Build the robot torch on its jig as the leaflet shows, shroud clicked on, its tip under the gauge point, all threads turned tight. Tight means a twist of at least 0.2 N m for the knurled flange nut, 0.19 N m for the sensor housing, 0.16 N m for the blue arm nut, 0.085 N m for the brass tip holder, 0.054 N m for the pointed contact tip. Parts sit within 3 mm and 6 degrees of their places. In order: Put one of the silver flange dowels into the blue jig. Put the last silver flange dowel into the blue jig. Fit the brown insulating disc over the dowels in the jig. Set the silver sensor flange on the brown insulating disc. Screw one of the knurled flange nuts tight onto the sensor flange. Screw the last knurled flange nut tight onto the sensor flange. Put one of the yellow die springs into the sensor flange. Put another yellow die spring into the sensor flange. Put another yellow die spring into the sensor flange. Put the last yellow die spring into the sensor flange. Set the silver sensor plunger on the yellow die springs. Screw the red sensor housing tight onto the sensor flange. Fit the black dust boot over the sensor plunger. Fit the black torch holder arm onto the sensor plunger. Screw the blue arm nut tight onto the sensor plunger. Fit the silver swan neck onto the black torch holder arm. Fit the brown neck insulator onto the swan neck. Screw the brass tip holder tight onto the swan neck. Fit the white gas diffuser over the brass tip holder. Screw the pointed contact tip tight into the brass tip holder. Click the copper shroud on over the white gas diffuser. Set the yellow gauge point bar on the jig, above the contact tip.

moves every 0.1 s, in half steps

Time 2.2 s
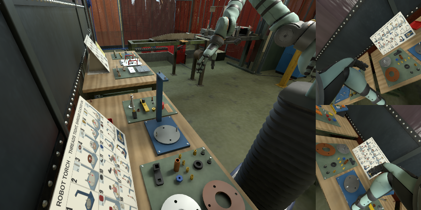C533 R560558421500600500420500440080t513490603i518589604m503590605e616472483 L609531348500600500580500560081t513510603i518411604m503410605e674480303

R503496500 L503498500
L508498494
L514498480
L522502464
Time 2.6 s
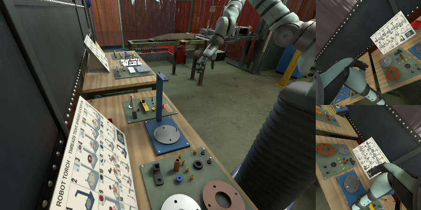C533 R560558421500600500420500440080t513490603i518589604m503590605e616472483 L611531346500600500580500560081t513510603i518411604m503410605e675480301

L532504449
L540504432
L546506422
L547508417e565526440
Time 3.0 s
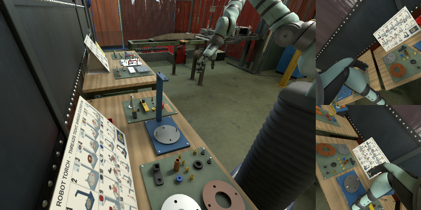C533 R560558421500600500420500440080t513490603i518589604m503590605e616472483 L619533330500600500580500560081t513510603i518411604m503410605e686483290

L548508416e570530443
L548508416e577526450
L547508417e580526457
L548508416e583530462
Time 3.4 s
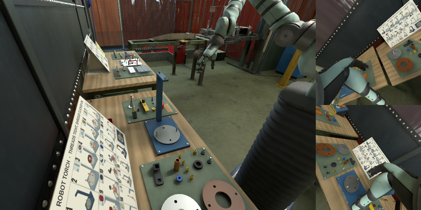C533 R560558421500600500420500440080t513490603i518589604m503590605e616472483 L629535311500600500580500560081t513510603i518411604m503410605e704489278

L548506416
L545506423
L539506434
L530504447
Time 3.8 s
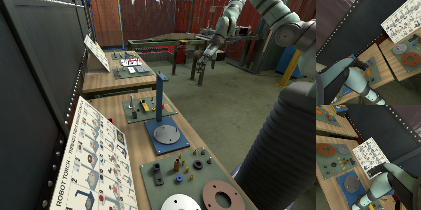C533 R560557421500600500420500440080t513490603i518589604m503590605e616472483 L638537295500600500580500560081t513510603i518411604m503410605e722495273

L522502464
L514500480
L506498492
hold
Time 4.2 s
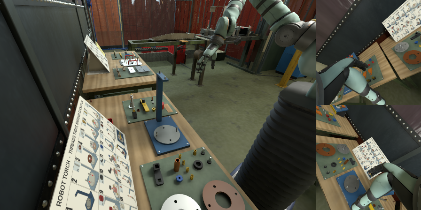C533 R560558421500600500420500440080t513490603i518589604m503590605e616472483 L641538291500600500580500560081t513510603i518411604m503410605e727496272

hold
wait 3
L504496501
L504494501
L503496503
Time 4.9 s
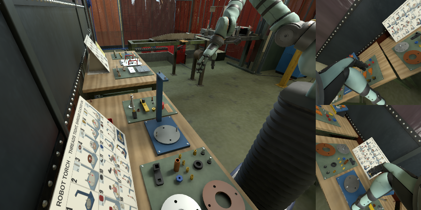C533 R560558421500600500420500440080t513490603i518589604m503590605e616472483 L641538291500600500580500560081t513510603i518411604m503410605e727495272

hold
hold
B500499499
B502494496
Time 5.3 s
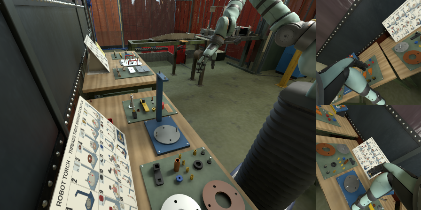C533 R560557421500600500420500440080t513490603i518589604m503590605e616472483 L641538291500600500580500560081t513510603i518411604m503410605e727495273

B506484491
B510473484
B513464478
B516455473
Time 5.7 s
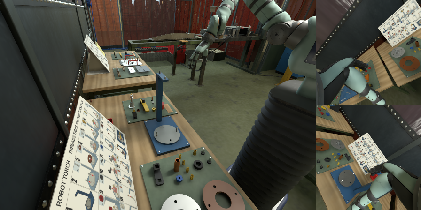C533 R553557433499600500417500444080t513490603i518589604m503590605e610473493 L627538299500600500583500556081t513510603i518411604m503410605e711495278

B518448469
B519443466
B520440464
B521439463
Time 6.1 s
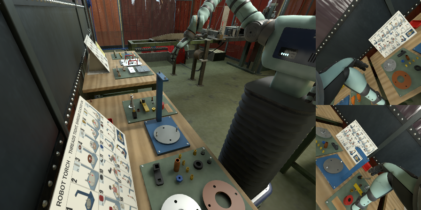C533 R532558468500600500411500454080t513490603i518589604m503590605e600472517 L591538327500600500589500546081t513510603i518411604m503410605e678495292

B521440464
B519443466
B518448468
L507496498 B516455472
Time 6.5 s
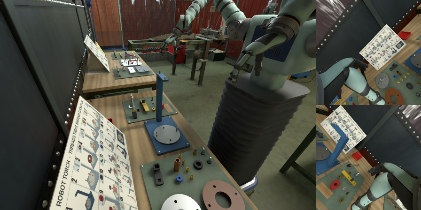C533 R519558501500600500407500463080t513490603i518589604m503590605e591472542 L562538354501600500593500537081t513510603i518411604m503410605e645495310

B513462478
B510472484
B506483489
B502493495
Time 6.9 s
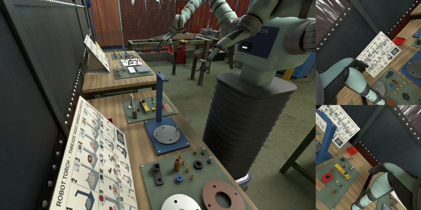C533 R514558515500600499405500467080t513490603i518589604m503590605e588472555 L551537367501600500594500533081t513510603i518411604m503410605e630495321

hold
hold
hold
hold
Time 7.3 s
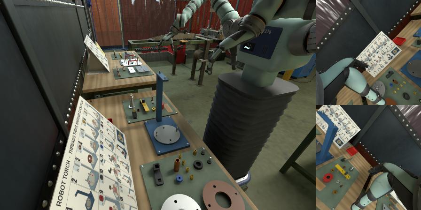C533 R516557513500600500406500467080t513490603i518589604m503590605e588472556 L553538365500600500594500533081t513510603i518411604m503410605e629495321

hold
hold
hold
hold
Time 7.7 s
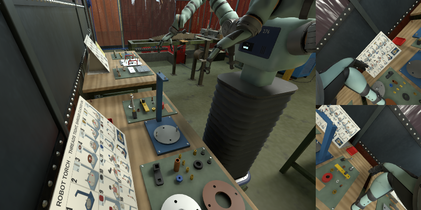C533 R515558515500600500405500467080t513490603i518589604m503590605e588472556 L552537366500600500594500533081t513510603i518411604m503410605e628495321

hold
hold
R502504501e499510504 L501504498e498508499
R502516501e498524506 L500516500e496520499
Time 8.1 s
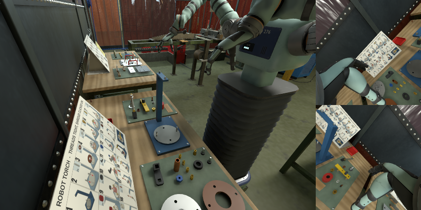C533 R515558514500600500406500467080t513490603i518589604m503590605e588473556 L552538365500600500594500533081t513510603i518411604m503410605e628496321

R502528501e499536504 L500528503e496532499
R501538498e497544503 L502538501e496542499
R501546498e495550503 L503546500e495548496
R501544498e494546501 L501544498e495546496
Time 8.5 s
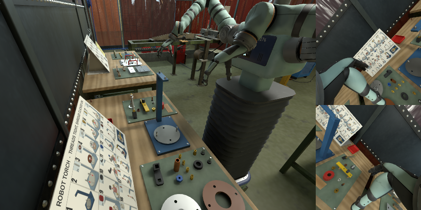C533 R515567514500600500406500467080t513490603i518589604m503590605e587482557 L552547366500600500594500533081t513510603i518411604m503410605e627505321

R503540497e496542499 L501540498e495544496
R504538498e495538496 L503538500e495542496
R503534500e498532493 L503534500e495540496
R503534500501500498500e496532492 L503534500501500498500e495540496
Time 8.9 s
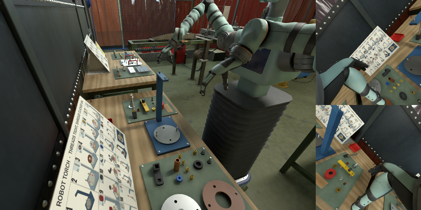C533 R515577514500600500406500467080t513490603i518589604m503590605e586491557 L551557365500600500594500533081t513510603i518411604m503410605e626514320

R503538500e496534492 L503538500e494540495
R503538500e498532490 L503538500e494542495
R503538500e496532489 L503538500e494544495
R503536500e496530489 L503536500e494542495
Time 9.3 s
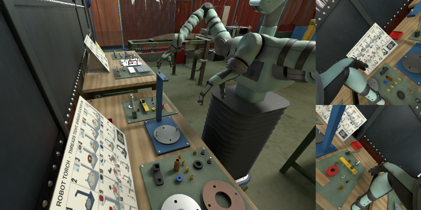C533 R515587514501600500406501467080t513490603i518589604m503590605e586498554 L552567365501600501594499533081t513510603i518411604m503410605e625524319

R503534500e497530487 L503536500e494540495
R503536500e497530487 L503538500e491542495
R503538500e495532488 L503538500e491544495
R503536500e497528487 L503534500e492542494
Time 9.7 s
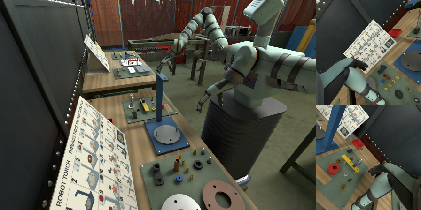C533 R515596514501600500406501467080t513490603i518589604m503590605e585505552 L552576365501600500594499533081t513510603i518411604m503410605e624533317

R503532503e500526484 L503530500e494540495
R504524501499500502500e505520478 L504524501499500502500e494538495
R506512499e506512479 L504512501e494528498
L504500501
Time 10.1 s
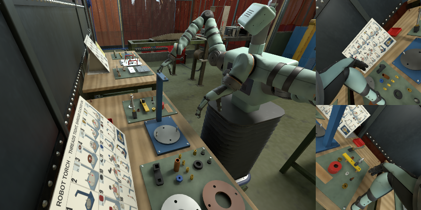C533 R515601514500600500405500467080t513490603i518589604m503590605e587509547 L552581365500600500594500533081t513510603i518411604m503410605e623541316

hold
hold
hold
hold
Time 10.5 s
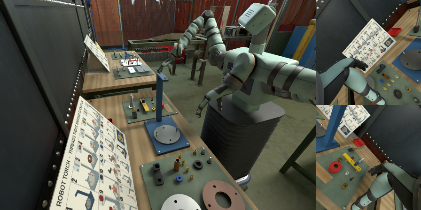C533 R515601514500600500406500467080t513490603i518589604m503590605e587509547 L552580366500600500594500533081t513510603i518411604m503410605e623541316

R500498500 L501500498
hold
Li501500500m501500500
Li502500500
Lm502500500
hold
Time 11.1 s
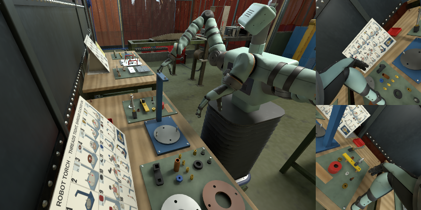C533 R515601514500600500406500467080t513490603i518589604m503590605e587509547 L552581366500600500594500533081t513510603i520411604m505411605e623541316

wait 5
Ri501500500m501500500
Ri502500500
Rm502500500
hold
hold
hold
hold
R499502494500496500500t500503501i500494501m500497500 L502512501500504500500t500497501i500506501m500503500
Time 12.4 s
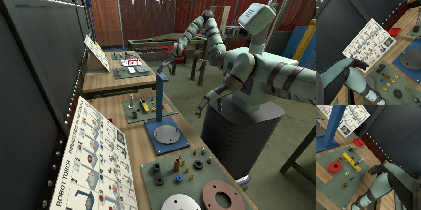C533 R515601514500600500406500467080t513490603i520589604m505590605e587509547 L552581366500600500594500533081t513510603i520411604m505411605e623541316

R496510486500490500500t500508501i500488501m500491500e485528524 L499528504500510500500t500492501i500512501m500509500
R492516478500482500500t500511501i500486501m500488500e478546539 L498538506500514500500t500489501i500514501m500512500
R488522470500476500500t500512500i500488500m500488500e470554540 L498544506500516500500t500488500i500512500m500512500
R486528463499470502500t500511500i500489500m500488500 L498546506500518500500t500489500i500511500m500512500
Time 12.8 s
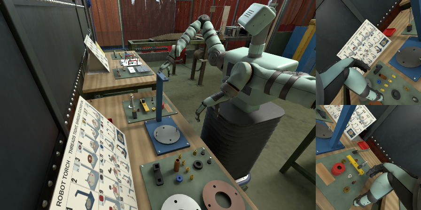C533 R513605509500600500411500455063t513500605i520574606m505578605e582517554 L551589367501600500597500523063t513500605i520426606m505422605e623546315

R485532459499466502500t500511500i500490500m500488500 L499548507502518501500t500489500i500511500m500512500
R481534456500466500500t500507500i500496500m500489500 L504546508502518501500t500487500i500511500m500512500
R481534456500466500500t500505500i500496500m500495500 L508546509500520500500t500488500i500512500m500512500
R483534458499466502500t500504500m500497500 L510546510500524500500t500489500i500506500m500511500
